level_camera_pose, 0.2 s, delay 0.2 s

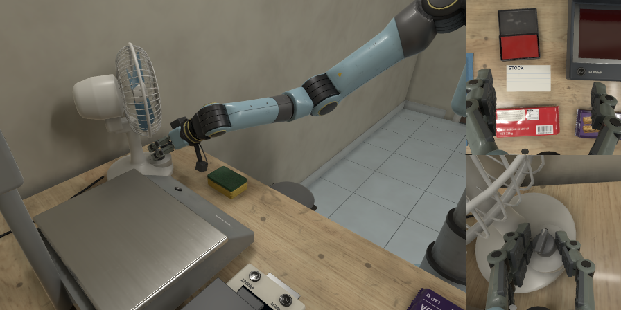R -222 477 771, -73 58 35, 54 20 81, 31. L 424 338 46, -35 87 -36, -72 0 70, 104. Camera 536, -1 54 84, 100 2 0
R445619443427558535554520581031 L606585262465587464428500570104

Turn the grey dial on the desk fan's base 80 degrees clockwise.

R444619443429558540561521577023
